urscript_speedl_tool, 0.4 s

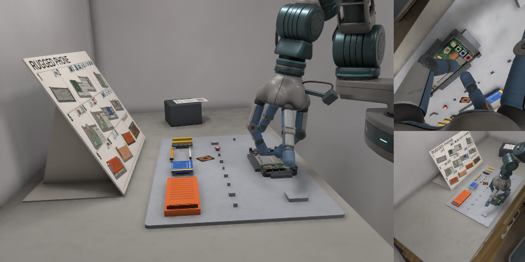R 149 234 754, -21 98 0, -98 -21 -3, 12, tips 0 -15 157, 124 0 138, 0 15 157, -124 0 138. Camera 286, -1 24 97, 100 4 0

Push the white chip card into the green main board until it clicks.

speedl(in_tool([0.003, -0.018, -0.012, 0.19, 0.00, 0.00]), a=5)
rq_move(235)
set_thumb([0.000, 0.000, 0.000])
set_index([0.000, 0.000, 0.000])
set_middle([0.000, 0.000, 0.000])
set_ring([0.000, 0.000, 0.000])
